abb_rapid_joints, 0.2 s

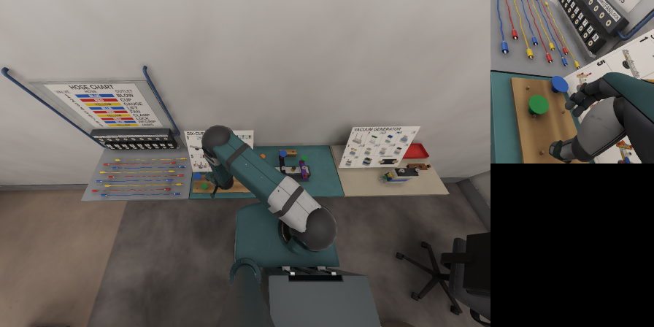R joints -48 74 108 -43 5, 373 376 88, 1 9 -100, 72 69 7, 51, tips 15 14 125, 24 79 125, 6 79 126. Torso joints 964. Head 0 62. Camera 4 174 1037, 47 0 -88, 0 -100 0
MoveAbsJ [-48.1,74.4,107.9,-43.3,5.1], vmax, fine, tool0;
g_MoveTo 50.5;
Set_thumb [14.9,13.9,124.6];
Set_index [24.2,79.3,125.4];
Set_middle [6.2,79.5,125.6];
Set_torso [964.5];
Set_head [0.0,62.0];

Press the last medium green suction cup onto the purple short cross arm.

MoveAbsJ [-51.3,77.4,100.8,-40.3,6.0], vmax, fine, tool0;
g_MoveTo 50.3;
Set_thumb [15.0,14.0,124.6];
Set_index [24.2,79.6,125.4];
Set_middle [6.2,79.9,125.5];
